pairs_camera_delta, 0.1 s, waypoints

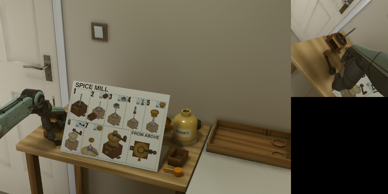R -376 159 1526, 19 89 41, 13 -44 89, 29, tips 22 23 129, 22 90 130, 8 53 90, -13 48 80. Base. Camera 848, 2 -90 -43

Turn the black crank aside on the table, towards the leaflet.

position x=+4 y=+4 z=+2 rotation rx=+0.2 ry=+0.1 rz=-0.1 grip=-1 thumb thumb_x=+0 thumb_y=+0 thumb_z=+0 index index_x=+0 index_y=-1 index_z=+0 middle middle_x=+0 middle_y=+0 middle_z=+0 ring ring_x=+0 ring_y=+0 ring_z=+0
